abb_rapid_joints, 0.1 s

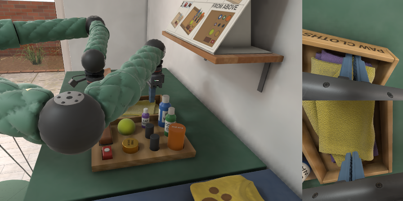R joints 87 36 -84 98 -92 94 -119, 810 -114 71, 0 0 -100, -1 100 0, 2. L joints 95 20 -97 117 91 -83 96, 582 -104 34, 0 0 -100, 0 100 0, 5. Torso joints 519. Base. Camera 587 -893 460, 24 86 -44, 97 -25 4
T_ROB_R: MoveAbsJ [87.3,36.3,-84.2,97.8,-91.9,94.1,-119.2], vmax, fine, tool0;
T_ROB_R: g_MoveTo 2.0;
T_ROB_L: MoveAbsJ [95.0,20.2,-97.4,117.1,90.8,-82.7,96.3], vmax, fine, tool0;
T_ROB_L: g_MoveTo 5.2;
Set_torso [518.7];
Set_base [0.0,0.0,0.0];

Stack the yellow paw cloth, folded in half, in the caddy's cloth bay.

T_ROB_R: g_MoveTo 6.0;
T_ROB_L: MoveAbsJ [95.3,20.0,-97.1,116.8,91.2,-83.0,96.4], vmax, fine, tool0;
T_ROB_L: g_MoveTo 2.9;
Set_base [0.0,0.1,0.0];
